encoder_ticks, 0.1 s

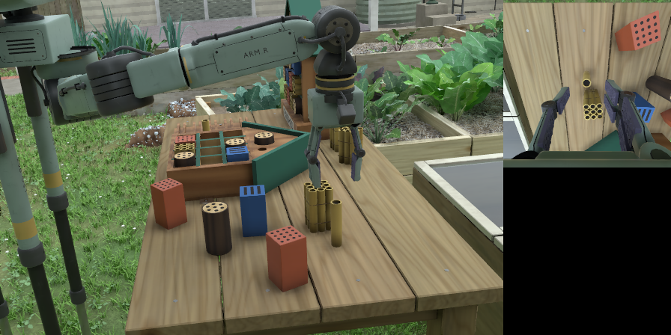R joints 68 103 -85 65 100 -100 -92, 739 -358 146, 0 0 -100, -100 0 0, 60. Torso joints 619. Base. Camera 540 -1194 505, 6 93 -37, 99 -9 -7
2827,3224,1080,2790,3188,909,1005,60,619,0,0,2048

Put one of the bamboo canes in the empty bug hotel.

2828,3221,1079,2792,3186,911,1006,60,619,0,0,2048
